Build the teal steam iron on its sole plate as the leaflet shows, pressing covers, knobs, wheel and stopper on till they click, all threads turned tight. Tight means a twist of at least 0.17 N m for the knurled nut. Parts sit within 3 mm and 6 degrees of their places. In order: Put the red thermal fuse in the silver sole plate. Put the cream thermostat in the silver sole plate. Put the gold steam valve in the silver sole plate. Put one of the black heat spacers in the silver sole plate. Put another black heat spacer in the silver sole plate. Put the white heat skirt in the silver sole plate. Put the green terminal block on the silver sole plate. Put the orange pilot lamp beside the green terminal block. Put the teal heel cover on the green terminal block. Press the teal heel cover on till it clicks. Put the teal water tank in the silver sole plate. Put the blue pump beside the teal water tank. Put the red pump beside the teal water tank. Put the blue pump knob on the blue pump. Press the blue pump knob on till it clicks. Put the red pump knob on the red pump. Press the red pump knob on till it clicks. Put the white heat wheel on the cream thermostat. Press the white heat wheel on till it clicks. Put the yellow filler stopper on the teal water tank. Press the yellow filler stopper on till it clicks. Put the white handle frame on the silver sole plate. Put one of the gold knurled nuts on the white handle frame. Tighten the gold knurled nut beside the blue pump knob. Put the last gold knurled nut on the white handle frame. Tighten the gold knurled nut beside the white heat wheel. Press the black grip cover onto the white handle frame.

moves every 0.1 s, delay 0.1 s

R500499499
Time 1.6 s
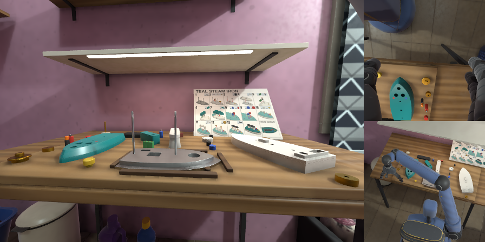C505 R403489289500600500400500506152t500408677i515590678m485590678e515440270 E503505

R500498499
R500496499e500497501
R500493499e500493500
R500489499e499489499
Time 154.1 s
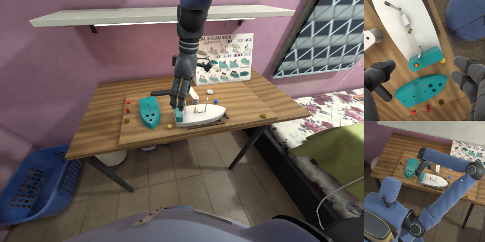C548 R503578356489599500450495413104t500436677i515562678m485562678e616462323 E503548

R516499497492549507500e542526495
R515500499491547507500e540526494
R514504499490543506500e536526495
R512511498491536505500e529526498
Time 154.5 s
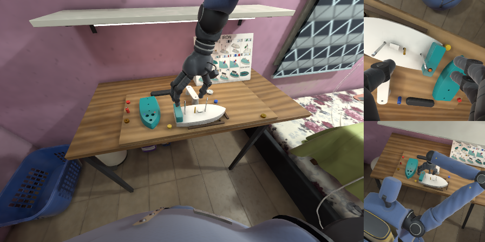C548 R509578355480598500410482460104t500436677i515562678m485562678e629469321 E503548

R506523499494522503500e518525505
R501533499e508523512
R499532499500501500500e502518513
R499524499e502514510
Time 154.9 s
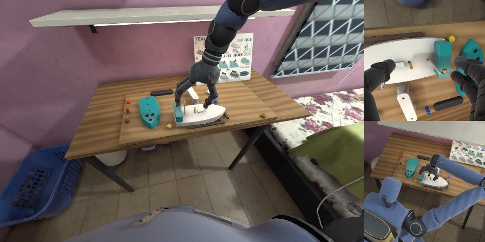C548 R512587355475597499403475495104t500436677i515562678m485562678e636479323 E503548

R500515499500500500500e502511506
R500510499e502508504
R499508499500500498500
R499508499501500497500
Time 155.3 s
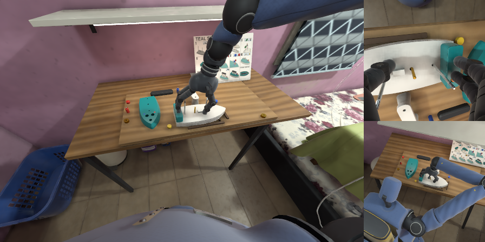C548 R512596355475597499403475495104t500436677i515562678m485562678e635483327 E503548

R499508499501500496500
R499512499500500494500t500501500
R499514500500500494500i500496501m500496501
R499517500500501494500
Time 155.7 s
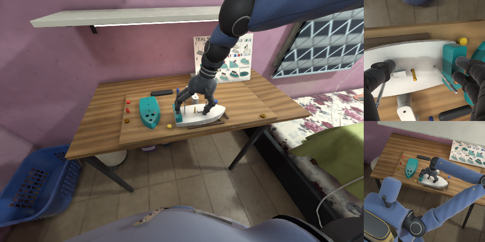C548 R512597355478598500403478494107t500437676i515566677m485566677e633482328 E503548

R499518500499501494500t500499500i500493501m500493502
R498519500499501493500i500492502m500492503
Rt500497500i500491502m500491502
R498518500t500497501m500491503
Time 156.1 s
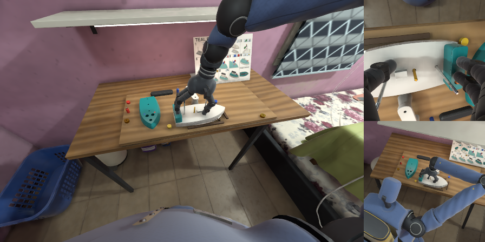C548 R512597356479598500402479494106t500438676i515567677m485567677e631482330 E503548

R499514500499500496500t500497501i500490503m500490503
R499509500499500498500t500497501i500490503m500490503
R499505499499501499500t500497501i500490503m500490503
R499500499500501499500i500490502m500490502e500498499
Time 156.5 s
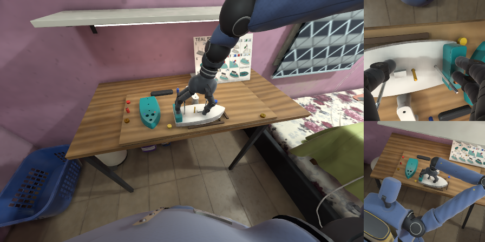C548 R512597356476597499403476494105t500437677i515564678m485564678e635484328 E503548

R499496499500501499500i500491501e500495497
R499492498500500499500
R499489498t500501500i500496500
R499489498i500504499m500504499
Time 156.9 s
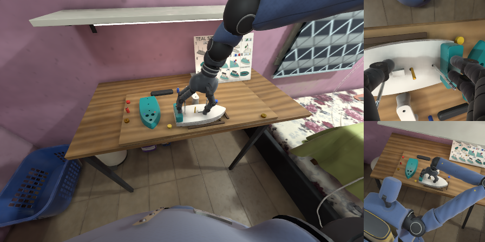C548 R512594355475597499403475495099t500434677i515555680m485555680e636482325 E503548

R499493499t500502499i500507498m500507498
hold
Ri500504499
hold
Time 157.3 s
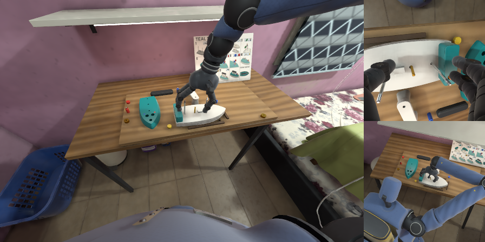C548 R512592355475597499403475495102t500436677i515560678m485561678e636481325 E503548

R498497499
R496487500
R491476502t500497500i500503500m500503500
R475474506501498497500t500490500i500510500m500510500e472478506
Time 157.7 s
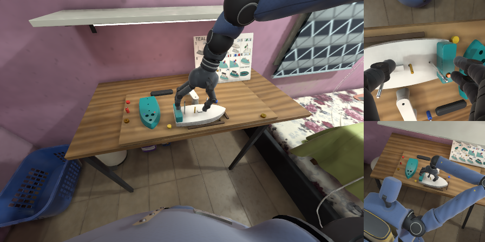C548 R511587355475597499403475495104t500436676i515562678m485562678e635479324 E503548

R458481511501495494500i500510500m500510500e447476520
R446492515501494493500e437497539
R444501517501494493500e436510544
R445505517502494493500
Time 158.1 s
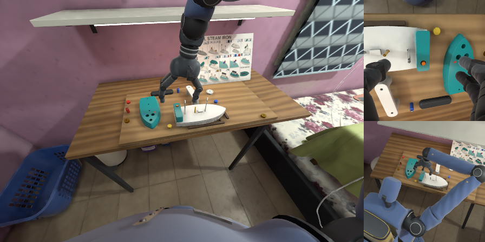C548 R492583362485599498402485487123t500427676i515572678m485572678e610475338 E503548

R443505515502494493500
R441506515502494493500
R442508516502494493500e420494514
R449517515502495494500e428499511
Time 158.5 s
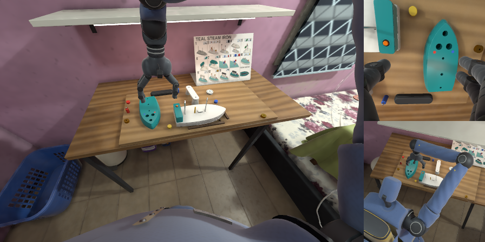C548 R471586368494600499402494479123t500427676i515572678m485572678e585473345 E503548

R461526511501496495500
R478529506
R491524503501499499500
R498514500
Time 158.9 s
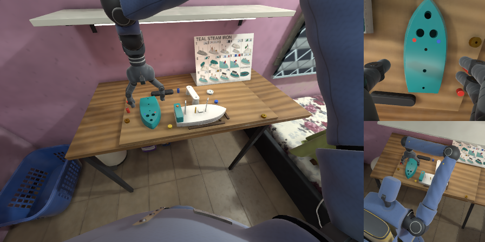C548 R457598372501600499403501474123t500427676i515572678m485572678e559477351 E503548

hold
hold
hold
R499507500
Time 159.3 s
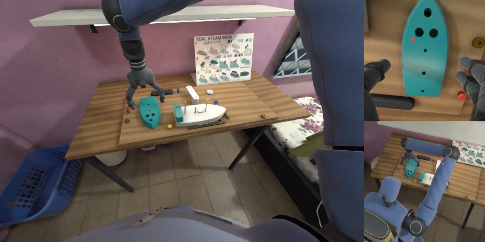C548 R457599372501600499403501474123t500427676i515572678m485572678e559477351 E503548

R499515500
R499519499
R500518499e499510506
R500516499
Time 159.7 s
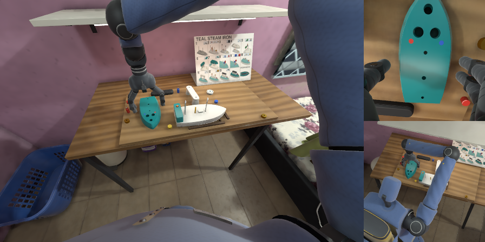C548 R457606372501600499403501474123t500427676i515572678m485572678e558481354 E503548

R499513499
hold
R499502499
hold
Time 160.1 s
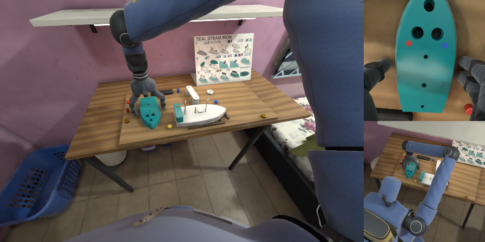C548 R457610372501600499403501474123t500427676i515572678m485572678e558483355 E503548

Rt500506500i500496500m500496500
R499499499501500500500t500507500i500495500m500495500
Ri500495500m500495500
Rt500502500i500494500m500495500
Ri500494500m500495500
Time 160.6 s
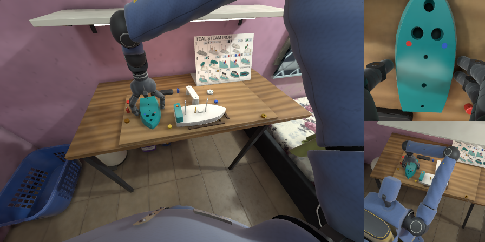C548 R457610372501600500403501474112t500433676i515567678m485568678e558483355 E503548

Rt500501500i500494500m500495500
Rt500502500i500494500m500494500
Rt500503500i500494500m500494500
Rt500499500i500499500m500499500
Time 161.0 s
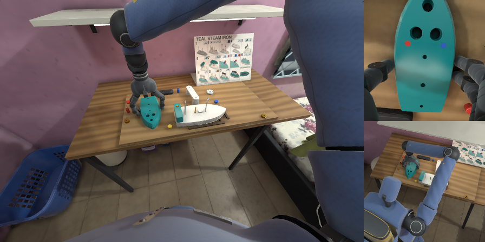C548 R457610372501600500403501474106t500434676i515562678m485563678e558483355 E503548

Rt500506501i500495501m500496501
Rt500513501i500491501m500491501
Rt500518500i500487500m500487500
Rt500517500i500487500m500487500
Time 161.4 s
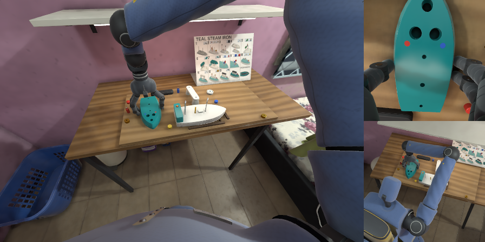C548 R457610372501600500403501474103t500435677i515560678m485561678e558483355 E503548

R499498499t500518500i500485500m500485500
R499495499
R499489499
R499485499
R499489499
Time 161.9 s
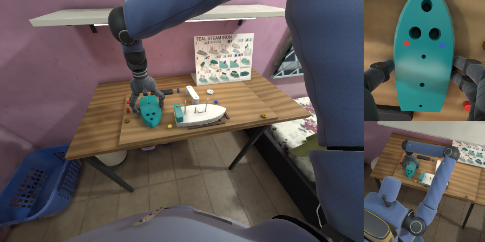C548 R457606372501600500403501474103t500435677i515559678m485560678e559481354 E503548

R499495499
hold
hold
R499483499
R499466499e503482489
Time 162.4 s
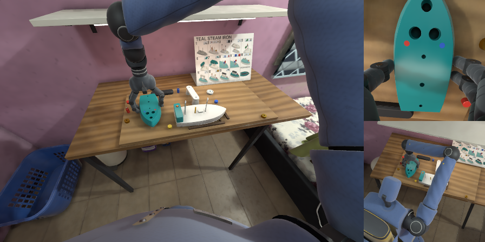C548 R457605372501600500403501474102t500435677i515559678m485560678e559480353 E503548

R499449499e505472482
R502441498500498500500e507468478
R516444496500488500500e519468476
R534455494500477499500e533470475
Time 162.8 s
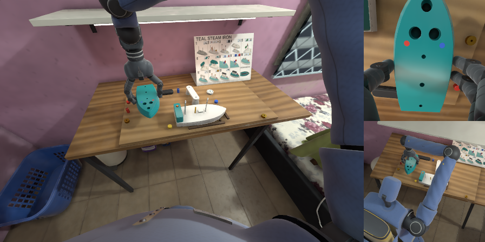C548 R457587372500600501404500473102t500435677i515559678m485560678e561470346 E503548

R550475491499468499500e545477477
R560489489499461499500e554483477
R565496488500458499500e557488477
R565497488500458499500e557490474
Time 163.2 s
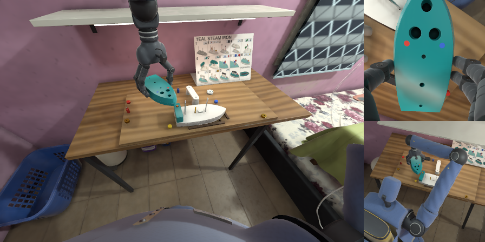C548 R480574368500600500430500429102t500435677i515559678m485560678e586458333 E503548

R564497488499458499500e556491472
R564497488499458499500e555493469
R561498488500460499500e551495469
R555500489500464499500e545498472
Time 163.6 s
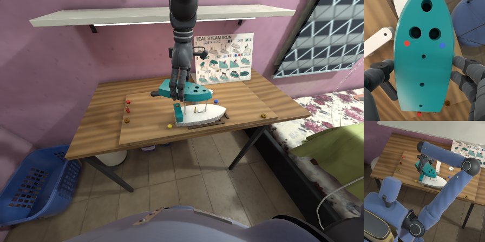C548 R504573364500600500477500403102t500435677i515559678m485560678e604455323 E503548

R540503492500473499500e532502482
R523507495500484499500e518504492
R509506498499493499500
hold
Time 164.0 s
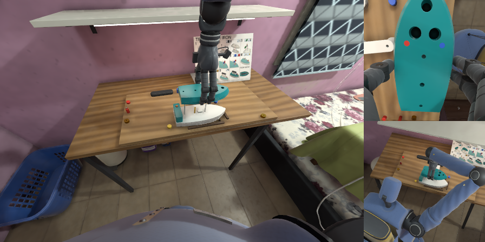C548 R522575361500600500517500402102t500435677i515559678m485560678e618456315 E503548

hold
hold
R500503499501501499500
R500509500502501499500
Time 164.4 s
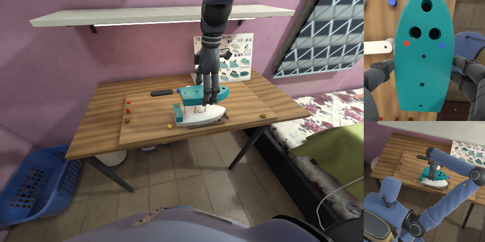C548 R523576361500600499519499402102t500435677i515559678m485560678e618456315 E503548

R499511500
R499509500
hold
hold
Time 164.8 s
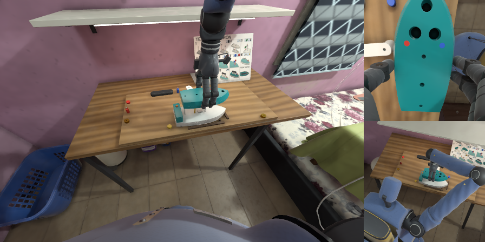C548 R523580361501600501518500402102t500435677i515559678m485560678e618457317 E503548

R499499499
hold
R499501499
R499513499
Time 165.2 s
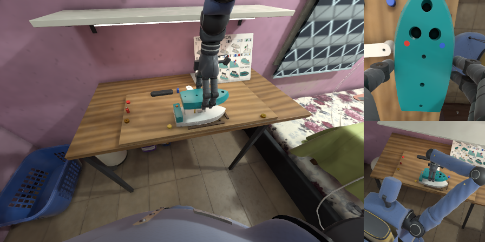C548 R523581361501600501518500402102t500435677i515559678m485560678e618458317 E503548

R499526499e500513514
R500536499e499517518
R500538500e499520519
R500528500e501517515
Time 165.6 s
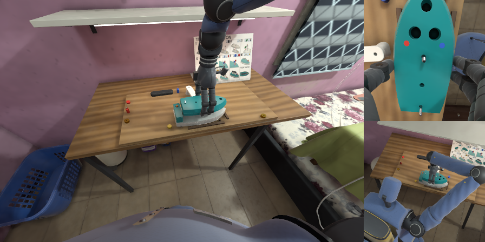C548 R523593361501600500518500402103t500435677i515559678m485560678e617462322 E503548

R500518499e501512510
R499508499e502506505
hold
hold
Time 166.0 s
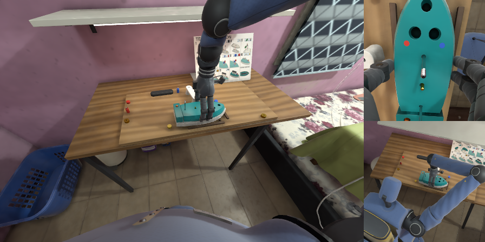C548 R523600361501600501518500402103t500435677i515559678m485560678e616467327 E503548

hold
Rt500514500i500489500m500489500
Rt500505500i500496500m500496500
Rt500499500i500501500m500501500
Rt500498500i500502500m500502500
Rt500497500i500503500m500503500
Rt500496500i500504500m500504500
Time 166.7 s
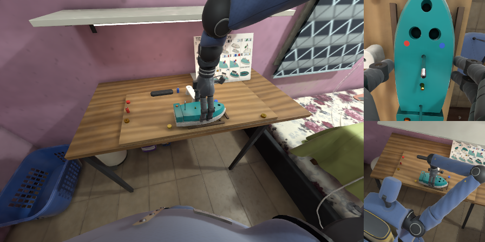C548 R523600361501600501518500402106t500433677i515561678m485562678e617466327 E503548

Ri500506500m500505500
hold
Rt500501500
Rt500501500
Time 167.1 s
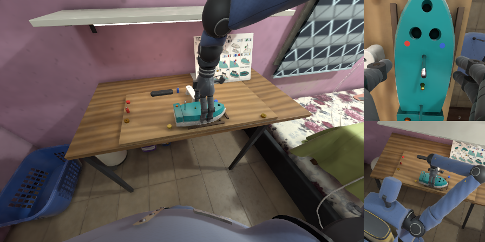C548 R523600361501600501518500402114t500431677i515567678m485567678e617466327 E503548

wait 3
R499485499
R499471499
R499467498
R499474499e502488487
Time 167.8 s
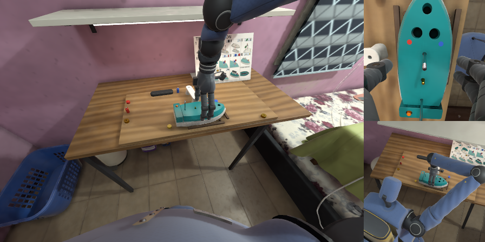C548 R523592361501600501518501402115t500431677i515567678m485568678e618463322 E503548

R498485500
hold
hold
hold
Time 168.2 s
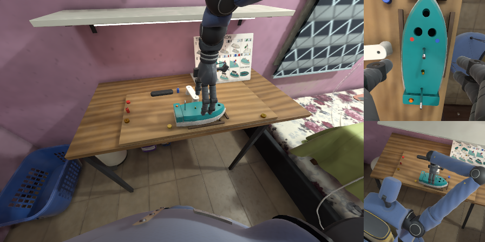C548 R523587361501600501518500402115t500431677i515568678m485568678e618460320 E503548

hold
Rt500497501i500504501m500504501
Rt500489502i500511501m500511501
Rt500482501i500514501m500514501
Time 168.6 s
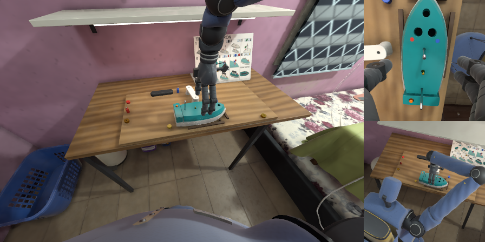C548 R523587361501600501518500402124t500426678i515573679m485573679e617460320 E503548

Rt500484500i500514500m500514500
Rt500492499i500512499m500512499
Rt500495499
hold
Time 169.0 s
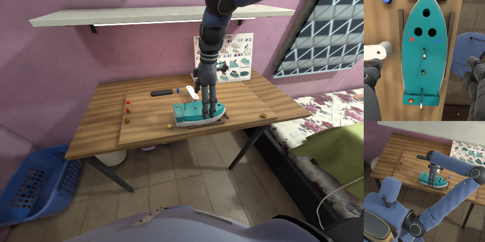C548 R523588361501600501518500402152t500411677i515589678m485590678e617460320 E503548

hold
R499488499t500504500i500496500m500496500
R499477500500499500500t500512500i500488500m500488500
R496466504501493500500i500489500m500489500
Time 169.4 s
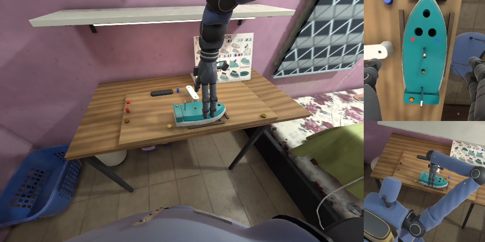C548 R523583361501600501519500402148t500414677i515584679m485584679e618459318 E503548

R492464510502484501500t500509499i500490499m500490499e496484485
R488474517503475501500t500507499i500490499m500490499
R487489522504469501500t500506500i500489500m500489500
R486499524504467501500t500506500i500488500m500488500e490499506
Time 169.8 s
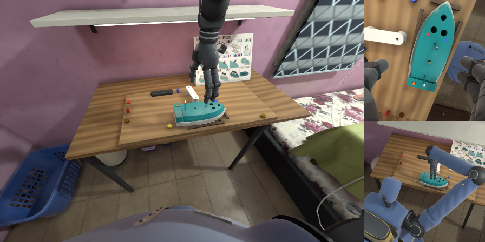C548 R519573368499600504550504413123t500425677i515570678m485570678e615454315 E503548

R486501523504468501500t500507500i500487500m500488500
R487500521505470500500t500507500i500488500m500488500
R488501520505471500500t500508500i500488500m500488500
R488501519505472500500t500508500i500488500m500488500e492501505
